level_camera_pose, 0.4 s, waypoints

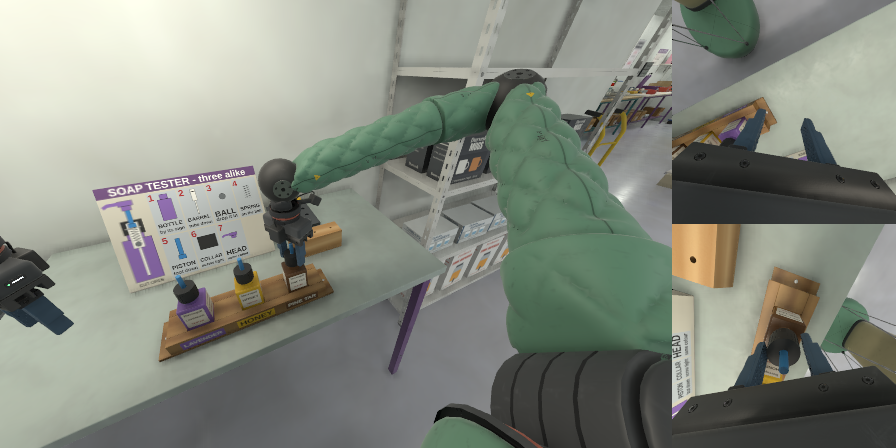R -110 398 422, 0 100 0, 84 0 -54, 47. L -454 328 200, 0 100 0, -98 1 20, 51. Base. Camera 541, 0 58 82, 100 0 0
R473600355500600500584500446047 L386582300500600500402501520051 B500500500

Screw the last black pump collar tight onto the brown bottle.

R472599356500600500595500530047 L387582300
